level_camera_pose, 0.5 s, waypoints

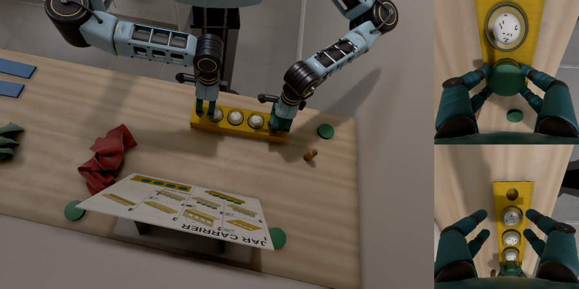R -3 659 416, 0 100 0, 17 0 99, 57, tips 18 -37 131, 19 36 131, -19 36 131, -19 -37 131. L 235 711 390, 0 100 -1, 16 1 99, 39, tips 20 26 130, 19 -28 131, -19 -29 131, -19 28 130. Base. Camera 1648, 4 92 39, 100 -4 0
R499665354500600500517500599057t500500500i500500500m500500500r500500500 L559678347500600499516501599039t500500500i500500500m500500500r500500500 B500500500

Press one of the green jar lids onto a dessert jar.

R500665354500600500517500599057m500501499 L559678348500600500516500599024t499470487i500546474m500546474r500455475
